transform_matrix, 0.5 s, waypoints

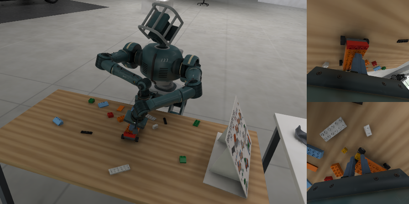R 401 65 73, 0 -1 -100, 53 85 -1, 17. L 530 66 74, -28 -39 -88, 25 -91 33, 0. Base. Camera 1407 548 828, -80 -33 -50, -42 90 7
right matrix: -0.846 0.533 0.000 0.401 0.533 0.846 -0.010 0.065 -0.005 -0.008 -1.000 0.073; gripper: 0.017
left matrix: 0.927 0.252 -0.278 0.530 0.129 -0.910 -0.394 0.066 -0.352 0.329 -0.876 0.074; gripper: 0.000
base: 0.000 0.000 0.000

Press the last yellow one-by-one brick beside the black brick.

right matrix: -0.996 -0.086 -0.005 0.381 -0.086 0.996 -0.005 0.047 0.006 -0.005 -1.000 0.096
left matrix: 0.892 0.286 -0.351 0.532 0.078 -0.861 -0.503 0.071 -0.445 0.421 -0.790 0.100; gripper: 0.001
